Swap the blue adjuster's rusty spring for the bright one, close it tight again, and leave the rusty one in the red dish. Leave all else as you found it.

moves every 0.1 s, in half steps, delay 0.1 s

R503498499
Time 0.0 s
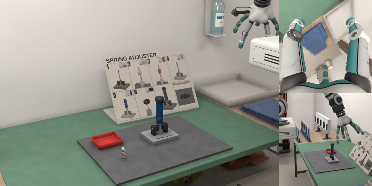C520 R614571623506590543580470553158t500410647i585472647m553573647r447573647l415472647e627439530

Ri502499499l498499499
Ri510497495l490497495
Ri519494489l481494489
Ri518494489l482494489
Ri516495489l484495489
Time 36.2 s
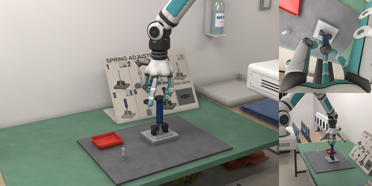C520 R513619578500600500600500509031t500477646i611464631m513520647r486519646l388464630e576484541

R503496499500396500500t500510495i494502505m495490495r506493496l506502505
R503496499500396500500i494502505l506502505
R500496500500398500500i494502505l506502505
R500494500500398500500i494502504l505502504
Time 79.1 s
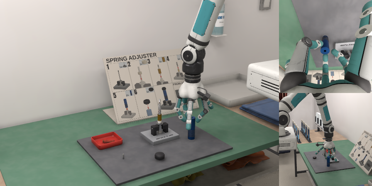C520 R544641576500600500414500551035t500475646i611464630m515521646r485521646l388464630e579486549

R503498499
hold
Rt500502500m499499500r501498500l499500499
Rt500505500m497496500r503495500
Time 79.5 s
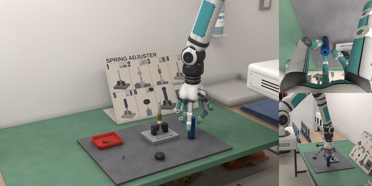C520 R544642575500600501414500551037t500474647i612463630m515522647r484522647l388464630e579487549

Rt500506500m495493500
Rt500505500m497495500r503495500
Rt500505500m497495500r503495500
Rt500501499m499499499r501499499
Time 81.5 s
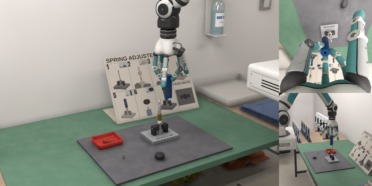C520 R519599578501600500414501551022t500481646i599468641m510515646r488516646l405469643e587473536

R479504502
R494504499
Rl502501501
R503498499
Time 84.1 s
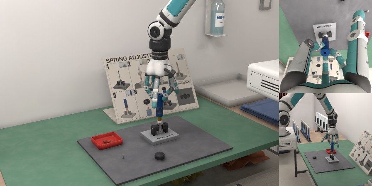C520 R513619578499600501414499551022t500481646i599468641m511515646r488516646l410470645e576484541

R502508501t500509495m494493496
R503508499
R503506499
R503508499
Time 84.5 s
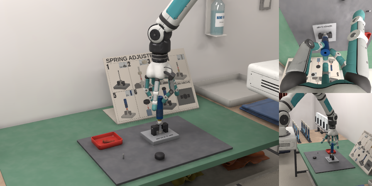C520 R513621578499600501414499551022t500482646i599468641m511515646r488516646l410470645e575485541

R503508499
R503508499
R503508499
R503508499
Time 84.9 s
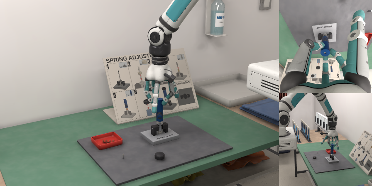C520 R513624578499600501414499551022t500482646i599468641m511515646r488516646l410470645e574486542

R503508499
R503508499
R503506499
R503496499
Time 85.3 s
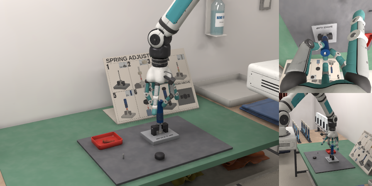C520 R513626578499600501414499551022t500481645i599468641m511515646r488516646l410470645e573487542

R503492499
hold
hold
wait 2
R503498499500508500500
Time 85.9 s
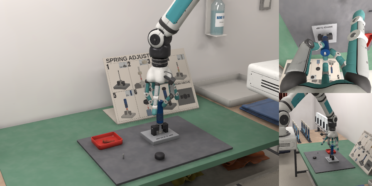C520 R513625578499600501414499551022t500481645i599468641m511515646r488516646l410470645e573487542

R503500499500530500500
R503500499499548502500
R503500499499554502500
R503502499500534500500t500508496m493493495
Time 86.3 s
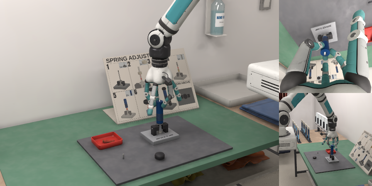C520 R513626578499600501426499568022t500481645i599468641m511515646r488516646l410470645e573488543

R503502499500486500500
R503502499500446500500
R503500497500432500500
R503500497501430498500
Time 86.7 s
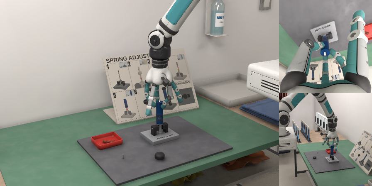C520 R513626578499600501423499564022t500481646i599468641m510515646r488516646l410470645e573488543

R503500499501430498500
R503500499500440500500
R503502499500484500500
R503502499500530500500
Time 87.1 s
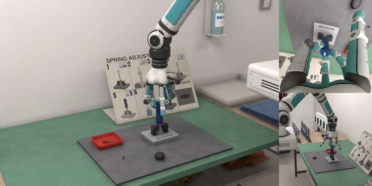C520 R513627578499600501402499519022t500481646i599468641m510515646r488516646l410470645e573488543

R503500499500552500500
R504500500499552502500
R503500499499534502500
hold
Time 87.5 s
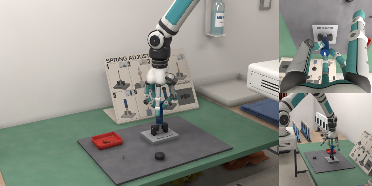C520 R513627578499600501411499546022t500481646i599468641m510515646r488516646l410470645e573488543

hold
hold
R504502500500504500500t500504498i501500500m497497498r504497498
R504502500500506500500t500499500m500499500r501500500
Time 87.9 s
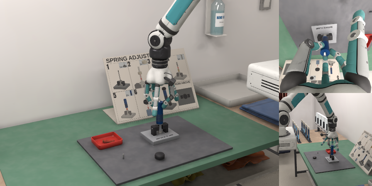C520 R513627578499600501414499551022t500481646i599468641m510515646r488516646l410470645e573488543

Rm500501500r500501500
R503500499m500501500r499501500
Rt500499500i499500501m500501500
R503494499i500500501m501501500r499501500
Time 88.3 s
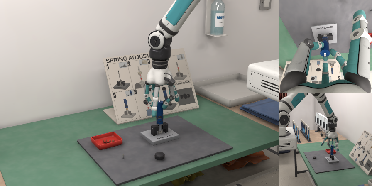C520 R513627578499600501415499552025t500480646i600468640m511516646r487517646l410470645e573488543

R503480499t500495500i501500500m503504500r497504500l499500499
R503464499t500491500i507498495m506508500r495507500l488496493
R503454499t500488500i509497493m508510500r494509500l484495490
R502452496i509497492l483495488
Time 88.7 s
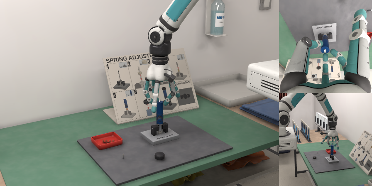C520 R513622578499600501415499553037t500473646i603467638m515521646r484522646l404469642e574486542

R501458492
R502468486i504499497l492498493
R502482472i503499498l495498496
R502496457501500503500
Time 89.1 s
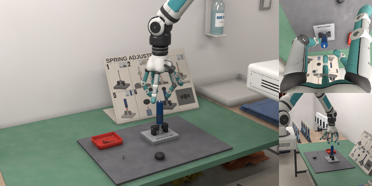C520 R513614576499600501415499553051t500466646i607466635m520527646r480527646l390464631e578481539

R500512436502498505500i504498496
R501528419500498504500i504498496
R502542413500500504500
R501552415501500507500
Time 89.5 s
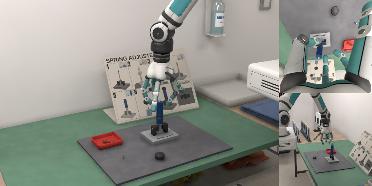C520 R513619561496600502415496552051t500466646i611464630m520527646r480527646l387463629e577479533

R500560417501498507500i501500499
R501566419499498506500
R501568430
R501566444500500504500
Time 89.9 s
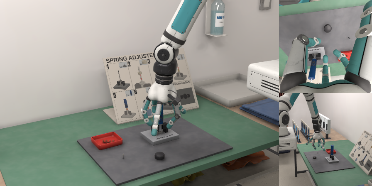C520 R512633543492600502415492551051t500466646i613463629m520527646r480527646l388463630e571483527

R501554463
R504538482
R502520495499498502500
hold
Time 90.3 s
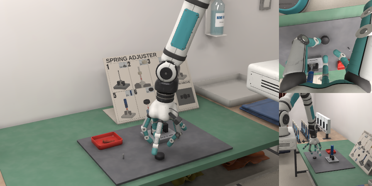C520 R512644536490600502415490551051t500466646i613463629m520527646r480527646l388463630e564490524

hold
hold
R500514500500500496500t500502500m498498500r502498500
R496534498500500491500t500500501m500499500r501500500
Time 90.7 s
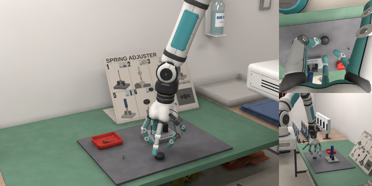C520 R512644536490600502414491551051t500466646i613463629m520527646r480527646l388463630e563491524

R496544498497500488500t500503499i498501502m498497499r502497499l501500501
R498542499497500488500t500501500i501500500m499499500r501498500l500500499
R502538501i500500501r500499500
R503530499499502497500t500504499i497501502m498497499r502497499l501500501
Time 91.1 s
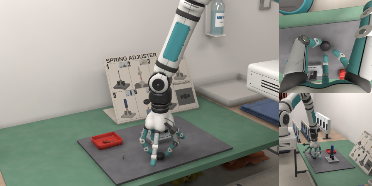C520 R511654536499600500414499551046t500468646i613463629m518525646r482525646l389464631e558500525

R503514499t500501501i500499500m500500501r500500501l497499498
R503502499500500500500t500501500i501500499m499499500r501499500l497499497
Rt500505498i497501503m497496498r503496498l500501500
Rt500500501i500501500m500501500r500501500l497499497
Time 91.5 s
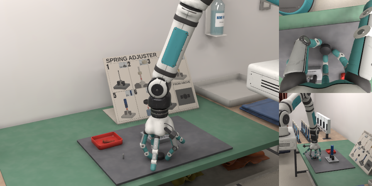C520 R511658536500600500414500551044t500470646i612464630m518524646r483524646l390464631e556503526

R500498500t500500501i502499498m500500501r500500501l497499497
Rt500501501m499498501r501498501
R503498499t500507500m496494501r504494501
Rt500505500m497496500r503496500
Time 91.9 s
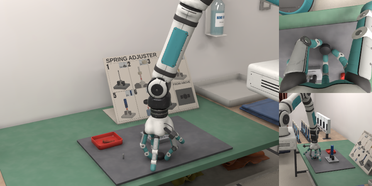C520 R511658536500600500414500551039t500472646i610464631m516522646r484522646l390464632e556504526

Rt500504500m497496500r503496500
Rt500502499m499498499r501498499
Rt500507497i500501500m496495497r504495497l499500499
Rt500511494i497501503m494491495r506492495l503501502
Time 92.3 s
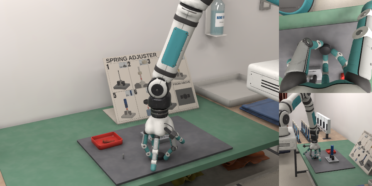C520 R511658536500600500414500551032t500476647i611464631m514519647r486519647l390464632e556503526

R503494499t500513493i494502505m493491494r507491494l505502505
R503478499500498500500t500512494i493502505m493491495r507491495l506502505
R502456501500494500500i494502505l504501503
R503434503500484500500i494502504l504501503
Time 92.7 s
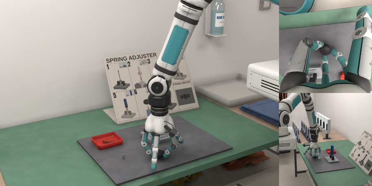C520 R511654536500600500413500550029t500478646i604466637m513518646r486518646l396466637e557502525

R503420508500476500500i494502504
R503416512500470500500
R504420515500466500500i495501503l502501501
R502426521500466500500
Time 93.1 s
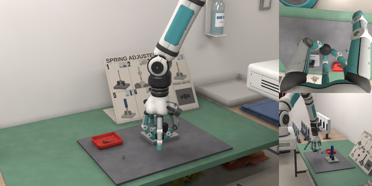C520 R511637538500600500405500532029t500478646i598468641m513519646r486518646l399467639e564490525

R502432525500466500500
R502438529500466500500i498501501r508491495l503501502
R505442533501466498500l505501503
R505446537501466498500
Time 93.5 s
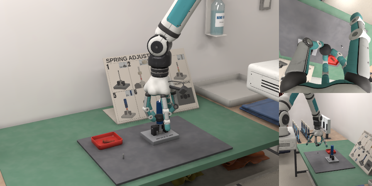C520 R511623544500600500400500506029t500478646i594469643m513519646r486518646l402468641e572481526

R504450544500466500500i498501501
R504454550500466500500
R505460557500466500500
R505470562500466500500
